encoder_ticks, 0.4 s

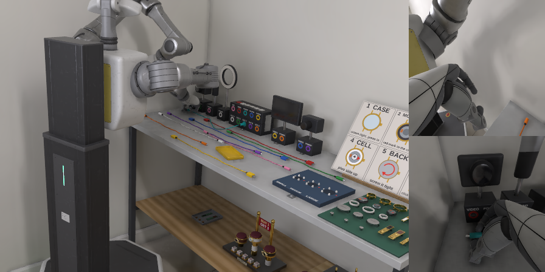R joints 84 10 -83 55 -141 59 -50, 781 144 6, 36 46 -81, 80 -61 0, 10, tips 16 31 122, 18 68 123, 7 47 81, -11 43 72. L joints 132 26 -107 114 -46 100 58, 347 80 257, 40 41 -82, 72 -70 0, 17, tips 16 -27 122, 18 -74 123, 7 -47 80, -11 -44 71. Torso joints 635. Base. Camera -1124 -1238 655, 79 53 -32, 57 -82 6
3002,2167,1101,2673,440,2721,1478,10,16,31,122,18,68,123,7,47,81,-11,43,72,3546,2342,834,3343,1523,3180,2707,17,16,-27,122,18,-74,123,7,-47,80,-11,-44,71,635,0,0,2048

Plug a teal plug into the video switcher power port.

2998,2167,1103,2661,446,2708,1464,12,16,32,122,18,71,124,7,47,81,-11,43,71,3545,2342,834,3341,1522,3181,2705,16,16,-27,122,18,-74,123,7,-47,79,-11,-44,71,635,0,0,2048
